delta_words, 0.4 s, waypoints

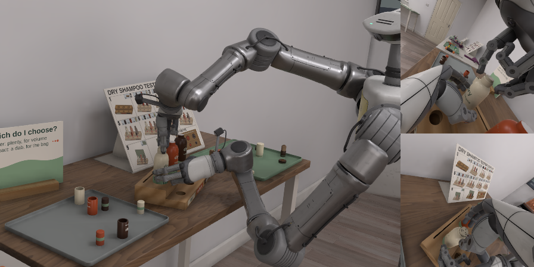R -74 491 1508, 0 100 0, -2 0 100, 38, tips 14 24 134, 27 78 135, 7 78 135, -11 45 65. L -66 569 1501, -84 37 40, 43 0 90, 57, tips 13 -14 134, 26 -87 136, 7 -88 136, -11 -45 65. Base. Camera 1497, 2 28 96, 100 -7 0

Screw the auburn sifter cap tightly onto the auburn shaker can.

R right 24 up 41 away 49 ccw 9 open 1t500500500i500500501m500500501r500499505 L right 59 up 22 away 6 tipaway 0 close 1t500500500i500499500m499500500r500501505 B500500500
